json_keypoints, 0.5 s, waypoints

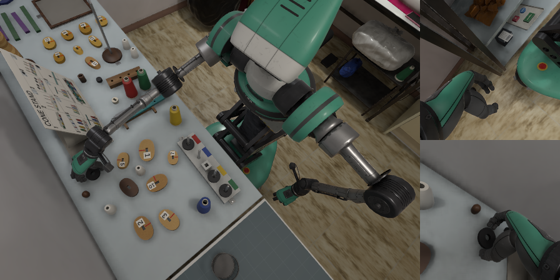R 769 -180 775, 1 0 -100, 99 -11 1, 58, tips 15 10 125, 24 82 125, 6 83 125, -10 40 66, -21 39 60. L 118 364 539, -33 8 -94, -91 25 34, 30, tips 15 -24 124, 24 -69 125, 7 -69 126, -10 -40 66, -22 -39 59. Base. Camera 617 266 1698, -31 -28 -91, -78 62 7
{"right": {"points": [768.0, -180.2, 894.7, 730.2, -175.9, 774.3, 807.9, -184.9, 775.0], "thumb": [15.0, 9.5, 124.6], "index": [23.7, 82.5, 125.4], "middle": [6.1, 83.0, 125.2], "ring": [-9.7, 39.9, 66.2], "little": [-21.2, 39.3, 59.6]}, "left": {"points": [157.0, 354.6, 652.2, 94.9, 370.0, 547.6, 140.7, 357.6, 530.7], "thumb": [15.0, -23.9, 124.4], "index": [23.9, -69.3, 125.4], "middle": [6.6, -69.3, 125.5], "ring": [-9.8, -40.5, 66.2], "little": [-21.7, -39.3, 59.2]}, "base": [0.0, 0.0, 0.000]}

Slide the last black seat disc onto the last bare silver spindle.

{"right": {"points": [769.2, -180.6, 892.1, 743.4, -177.6, 771.9, 796.7, -183.1, 772.2], "thumb": [14.8, 16.2, 124.4], "index": [23.7, 72.8, 125.5], "middle": [6.0, 73.4, 125.2], "ring": [-9.7, 39.8, 66.1], "little": [-21.0, 39.4, 59.6]}, "left": {"points": [157.6, 355.3, 652.9, 95.3, 370.8, 548.4, 141.5, 358.3, 531.3], "thumb": [15.1, -23.1, 124.4], "middle": [6.6, -69.4, 125.5], "ring": [-9.8, -41.0, 65.0], "little": [-21.5, -39.3, 59.3]}, "base": [0.1, -0.2, 0.000]}
